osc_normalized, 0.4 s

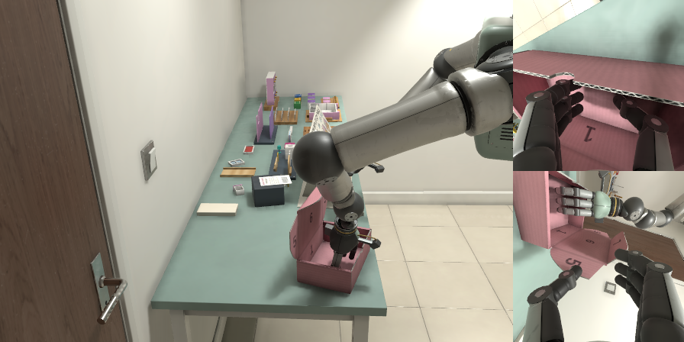R 477 -183 198, 13 98 -15, -33 19 92, 49, tips 0 -35 145, 23 32 147, 0 33 147, -23 33 147. L 421 18 30, 16 -32 -94, 7 95 -31, 44, tips 0 32 144, 23 -31 147, 0 -31 147, -23 -31 147. Base. Camera 122 1138 814, 40 -82 -40, -91 -42 -5

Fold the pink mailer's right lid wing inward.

[-0.089, -0.048, -0.081, -0.069, -0.441, 0.109, 0.21, 0.000, 0.000, 0.000, 0.000, 0.000, 0.000, 0.000, 0.000, 0.000, 0.000, 0.000, 0.000, 0.000, 0.000, 0.000, 0.000, 0.000, 0.000, 0.14, 0.000, 0.000, 0.000, 0.000, 0.000, 0.000, 0.000, 0.000, 0.000, 0.000, 0.000, 0.000, 0.000, 0.000, 0.000]
